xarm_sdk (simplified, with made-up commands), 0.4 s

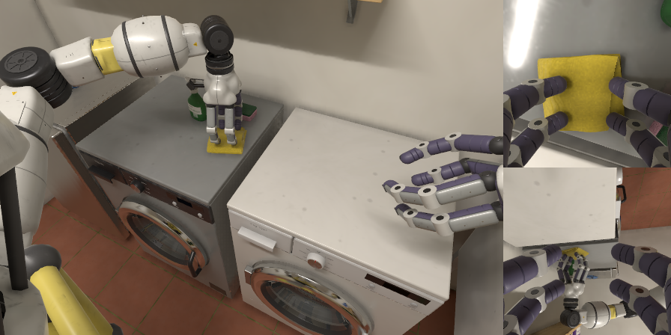R 710 -97 249, -6 77 -64, -100 -8 0, 70, tips 29 -48 235, 29 47 235, -29 47 235, -29 -48 235. L 751 498 38, -3 -2 -100, 82 57 -4, 59, tips 29 43 234, 29 -41 234, -29 -42 235, -29 42 234. Camera 230 -129 704, 49 48 -73, 67 -74 -4
right.set_servo_cartesian([710.2, -96.9, 249.0, -180.0, 50.2, -85.5])
right.set_gripper_position(294)
right.move_thumb(29.5, -48.2, 234.7)
right.move_index(29.5, 47.2, 234.7)
right.move_middle(-29.5, 47.2, 234.7)
right.move_ring(-29.5, -47.8, 234.8)
left.set_servo_cartesian([751.5, 497.6, 37.7, -177.7, 0.1, 124.6])
left.set_gripper_position(247)
left.move_thumb(29.3, 42.7, 234.3)
left.move_index(29.5, -41.5, 234.5)
left.move_middle(-29.5, -41.6, 234.5)
left.move_ring(-29.5, 42.5, 234.4)

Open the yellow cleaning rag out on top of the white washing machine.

right.set_servo_cartesian([710.7, -96.6, 248.8, -180.0, 50.2, -85.5])
right.move_thumb(29.5, -48.1, 234.8)
right.move_index(29.5, 47.6, 234.8)
right.move_middle(-29.5, 47.6, 234.8)
right.move_ring(-29.5, -48.2, 234.9)
left.set_servo_cartesian([750.6, 497.4, 33.9, -178.2, 0.0, 124.8])
left.set_gripper_position(188)
left.move_thumb(29.3, 35.5, 234.3)
left.move_index(29.5, -34.1, 234.8)
left.move_middle(-29.5, -34.4, 234.8)
left.move_ring(-29.5, 34.7, 234.4)
